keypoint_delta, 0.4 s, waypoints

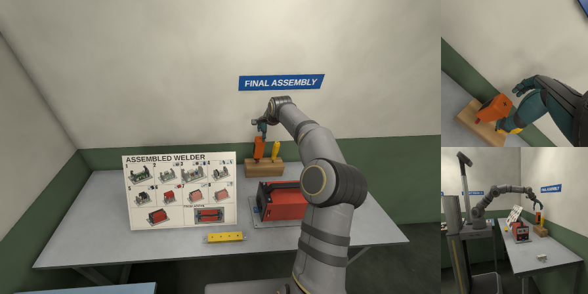R 178 459 640, 1 100 1, -3 -1 100, 60, tips 13 3 105, 18 75 105, 3 76 105. Base. Camera 716, 0 64 77, 100 0 0

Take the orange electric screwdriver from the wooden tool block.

R502511511500501498494499507i500500500m500500500 B500500500
